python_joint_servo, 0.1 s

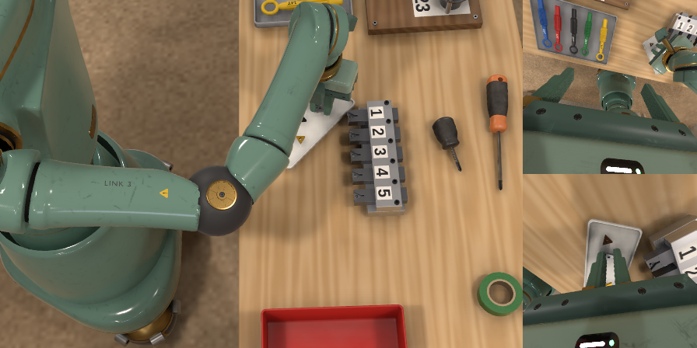R joints 87 6 -77 74 108 -117 35, 558 4 19, 1 -1 -100, 94 -35 2, 13. L joints 137 36 -98 91 162 -127 100, 519 188 306, 0 0 -100, 0 -100 0, 110. Torso joints 205. Camera 535 -600 1043, -7 42 -90, 100 -1 -8
right.servo_j([1.511, 0.103, -1.349, 1.295, 1.884, -2.036, 0.604])
right.gripper.move(0.013)
left.servo_j([2.399, 0.633, -1.710, 1.581, 2.820, -2.211, 1.746])
left.gripper.move(0.110)
torso.move(0.205)

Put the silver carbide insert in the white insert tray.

right.servo_j([1.510, 0.101, -1.349, 1.290, 1.883, -2.035, 0.600])
right.gripper.move(0.028)
